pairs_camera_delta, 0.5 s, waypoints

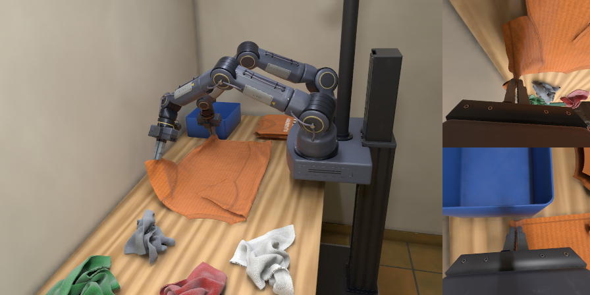R -43 -73 1983, 16 65 74, 96 7 -27, 4. L -253 37 1562, -24 97 -7, 83 17 -53, 4. Base. Camera 809, -5 -91 -41

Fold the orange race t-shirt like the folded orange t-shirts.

R: position x=+19 y=-8 z=-9 rotation rx=-0.1 ry=+0.1 rz=-0.1 grip=-4 | L: position x=+68 y=-22 z=-32 rotation rx=-4.6 ry=-10.6 rz=-1.9 grip=+1 | base forward=+0 left=+0 turn_left=+0.0
